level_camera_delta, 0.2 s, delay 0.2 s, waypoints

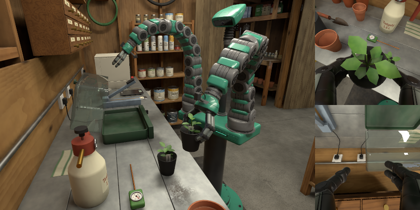R -272 160 1265, -68 70 -21, 30 0 -95, 79, tips 0 -49 146, 12 48 147, -12 47 147. L 114 331 626, -51 79 -36, -57 0 82, 65, tips 0 43 145, 12 -39 146, -12 -39 147. Camera 532, -1 33 94, 100 2 0

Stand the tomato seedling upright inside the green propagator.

R500500500500500500501t500500500i500500500m500500500 L451489580502500499484t500480497i500517497m500518497
